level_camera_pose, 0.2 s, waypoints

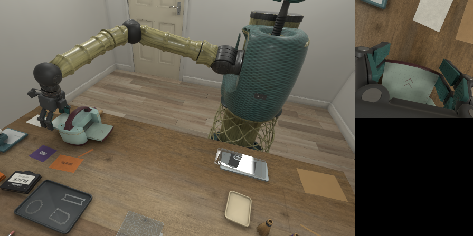R -509 540 633, -25 97 6, 24 0 97, 91. Camera 1370, 3 62 78, 100 -5 0
R373635408475597506524500597091

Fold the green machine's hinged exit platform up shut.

R379624407453588512525500597088
